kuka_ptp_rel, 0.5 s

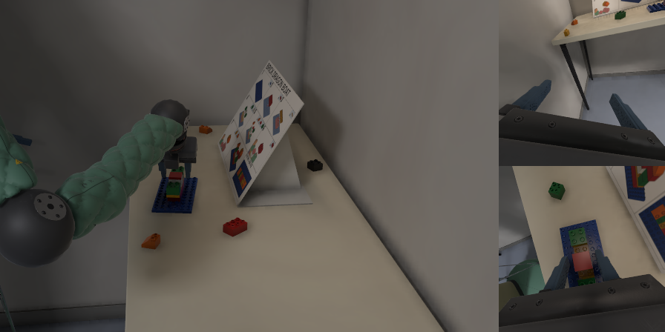R joints 26 50 -48 117 -120 63 -15, 639 -173 845, 22 47 -85, 90 -43 0, 49. L joints -54 0 0 132 1 -10 151, 328 241 771, 93 0 -37, -17 -88 -44, 110. Torso joints 783. Base. Camera 189 -1499 1471, 41 82 -40, 90 -43 3

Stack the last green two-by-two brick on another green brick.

R: PTP_REL {A1 0.31, A2 -0.06, A3 0.38, A4 1.31, A5 -1.08, A6 0.81, A7 2.17}
R: GRIP(49.9)
L: PTP_REL {A1 -0.09, A2 0.06, A3 0.03, A4 -0.05, A5 0.05, A6 0.20, A7 0.04}
